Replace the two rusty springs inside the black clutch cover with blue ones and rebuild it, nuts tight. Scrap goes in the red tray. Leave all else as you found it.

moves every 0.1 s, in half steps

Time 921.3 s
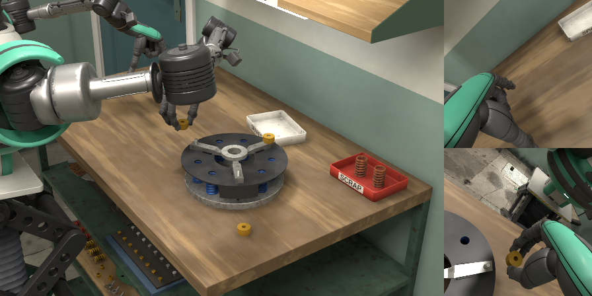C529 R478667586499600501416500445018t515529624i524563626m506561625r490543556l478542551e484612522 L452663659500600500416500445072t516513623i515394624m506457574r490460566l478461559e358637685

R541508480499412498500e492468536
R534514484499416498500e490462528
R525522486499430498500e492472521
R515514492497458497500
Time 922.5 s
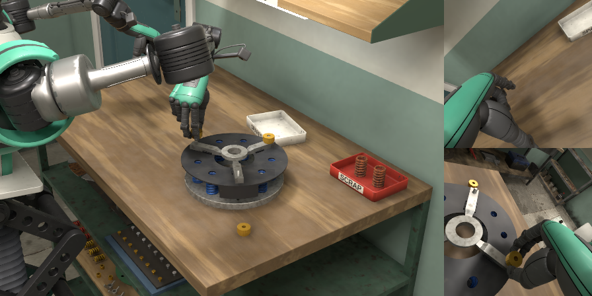C529 R485671582500600500466500406018t515529624i523563626m506561625r490543556l478542551e483605528 L452663659500600500416500445072t516513623i515394624m506457574r490460566l478461559e358637685

hold
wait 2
R500500500
R499502498
R497506500
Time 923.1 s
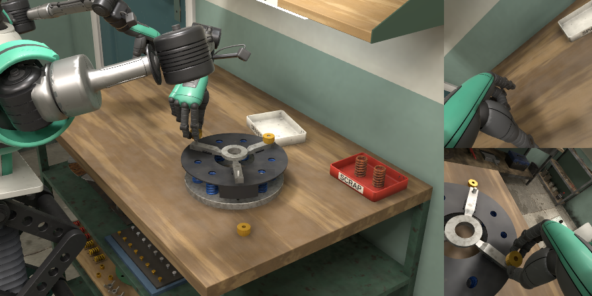C529 R485671582500600500466500406018t515529624i523563626m506561625r490543556l478542551e483605528 L452663659500600500416500445072t516513623i515394624m506457574r490460566l478461559e358637685

R499508498
R500510500
R500510500
hold
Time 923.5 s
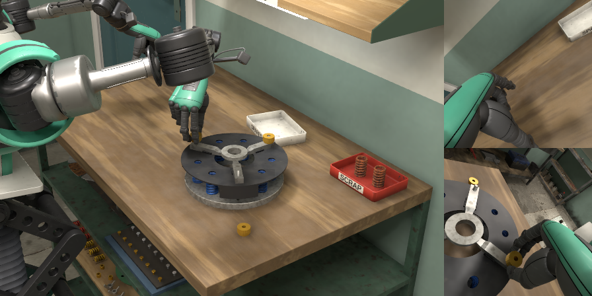C529 R485674582500600500466500406018t515529624i523563626m506561625r490543556l478542551e483606528 L452663659500600500416500445072t516513623i515394624m506457574r490460566l478461559e358637685

hold
hold
R499502498
R499508498
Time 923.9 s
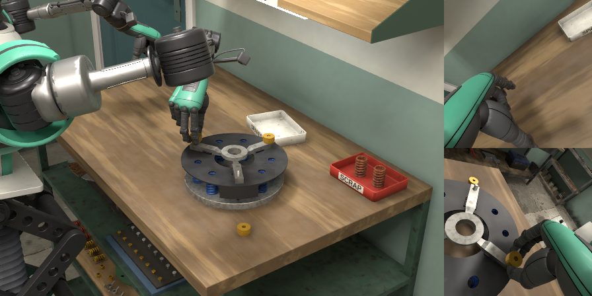C529 R485674582500600500466500406018t515529624i523563626m506561625r490543556l478542551e483606528 L452663659500600500416500445072t516513623i515394624m506457574r490460566l478461559e358637685

R499510498
R500508500500502500500
R500502500500508500500
R499502498500518500500
